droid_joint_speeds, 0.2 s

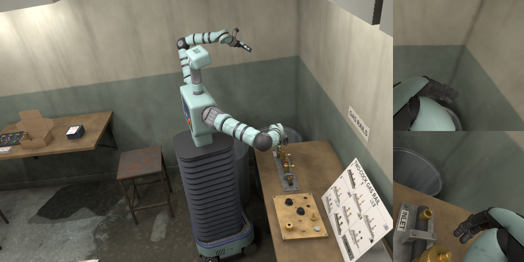R joints 52 74 -73 117 64 -42 43, 423 -221 112, 0 0 -100, 79 61 0, 50, tips 12 8 104, 18 71 105, 4 70 105. L joints 9 145 25 111 -82 65 -59, 427 237 598, 65 -54 -53, -41 -84 36, 81, tips 13 10 103, 18 -89 104, 3 -89 105. Torso joints 375. Base. Camera -292 -1665 1287, 12 84 -53, 96 -24 -16

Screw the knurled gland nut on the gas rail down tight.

[-0.10, -0.09, -0.01, -0.09, -0.14, 0.06, -0.01, 0.38, 0.000, 0.000, 0.000, 0.000, 0.000, 0.000, 0.000, 0.000, 0.000, 0.00, 0.00, 0.00, 0.00, 0.00, 0.00, 0.00, 0.00, 0.000, 0.000, 0.000, 0.000, 0.000, 0.000, 0.000, 0.000, 0.000, 0.000, 0.000, 0.000, 0.00]
